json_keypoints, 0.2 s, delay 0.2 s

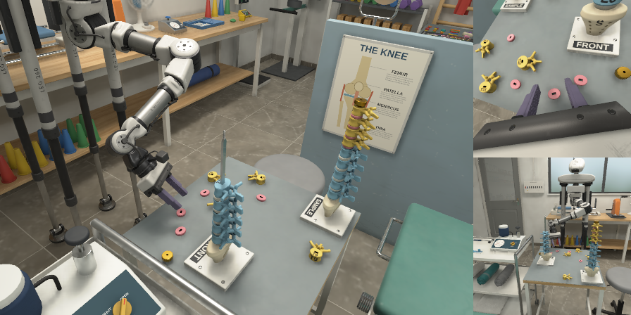R 778 -162 784, 62 29 -72, 42 -91 0, 49. Base. Camera 1281 -673 1407, -44 70 -56, 83 56 5
{"arm": {"points": [703.5, -197.4, 870.9, 763.9, -131.0, 784.2, 793.0, -193.6, 784.0]}, "base": [0.0, 0.0, 0.000]}

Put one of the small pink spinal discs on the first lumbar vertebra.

{"arm": {"points": [703.4, -195.2, 859.7, 763.1, -128.2, 772.8, 792.7, -190.6, 772.6]}, "base": [0.1, 0.0, 0.000]}
